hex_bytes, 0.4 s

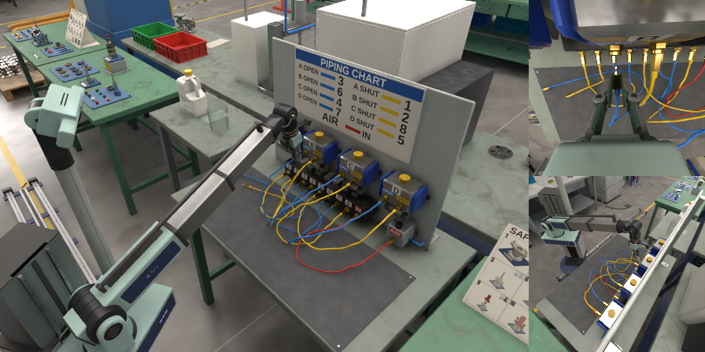R 93 895 1303, 20 96 17, 65 0 -76, 14. Base. Camera 1125, -3 61 80, 100 4 0

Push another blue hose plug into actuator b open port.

8BF801838800800800FFF800800800
